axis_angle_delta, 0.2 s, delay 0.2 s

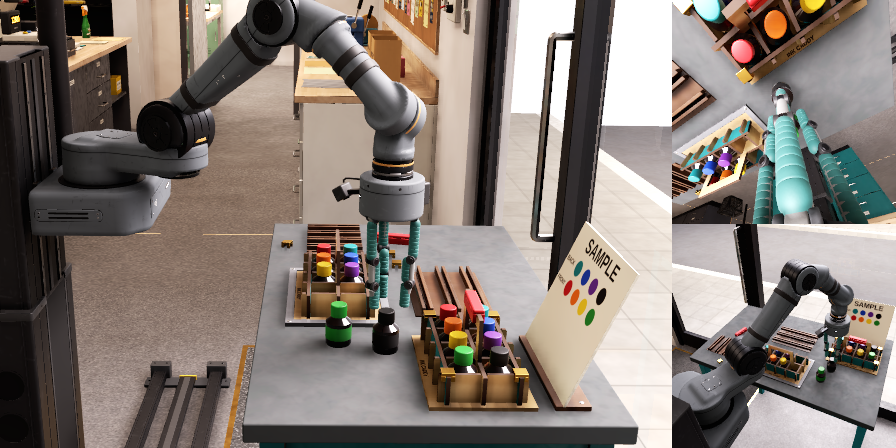R 563 -246 95, 0 0 -100, 17 -98 0, 41. Base. Camera 442 -1533 620, 3 95 -30, 100 -2 2

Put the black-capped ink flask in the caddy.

position: 0.0 0.1 -2.7; rotation: 0.48 0.77 -0.41 0.1; gripper: 2.2
base: 0.0 0.0 0.0
